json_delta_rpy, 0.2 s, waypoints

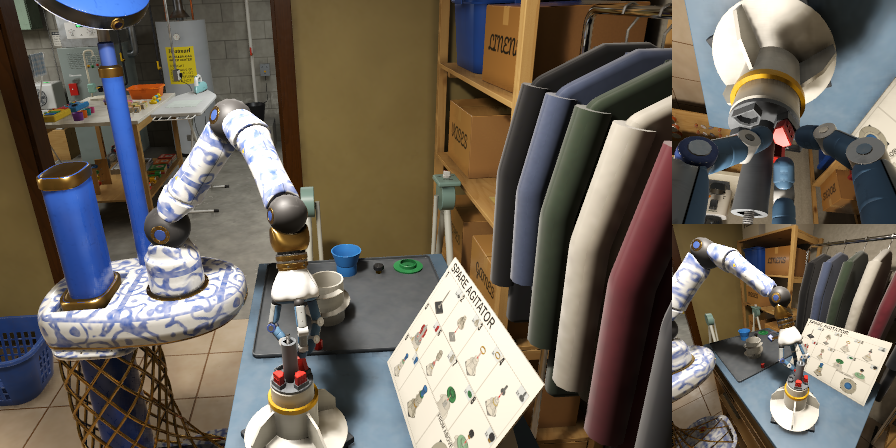R 397 -421 194, 4 -39 -92, 95 -26 15, 22, tips 0 -19 146, 17 9 147, -16 9 147. Base. Camera 457 -1264 803, 2 92 -39, 100 -4 -4

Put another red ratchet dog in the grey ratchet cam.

{"arm": {"position": {"x": 0.1, "y": 2.0, "z": -4.0}, "rotation": {"roll": -3.9, "pitch": 0.2, "yaw": 0.5}, "thumb": {"thumb_x": 0.0, "thumb_y": 0.6, "thumb_z": 0.2}, "index": {"index_x": 0.9, "index_y": 0.4, "index_z": -0.7}, "middle": {"middle_x": 0.4, "middle_y": 0.0, "middle_z": -0.3}}, "base": {"forward": -0.1, "left": 0.0, "turn_left": 0.0}}
